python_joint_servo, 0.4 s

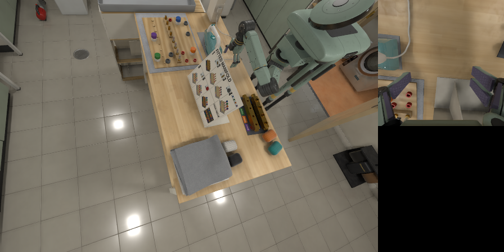R joints -40 105 59 118 61 108 93, 557 -136 142, 0 0 -100, 0 100 0, 120. Torso joints 616. Base. Camera 1279 486 939, -30 -28 -91, -91 37 19
arm.servo_j([-0.701, 1.831, 1.033, 2.061, 1.065, 1.890, 1.624])
arm.gripper.move(0.120)
torso.move(0.616)
base.move(0.000, 0.000, 0.000)

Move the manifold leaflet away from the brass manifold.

arm.servo_j([-0.903, 1.852, 0.931, 2.002, 1.019, 1.820, 1.590])
arm.gripper.move(0.074)
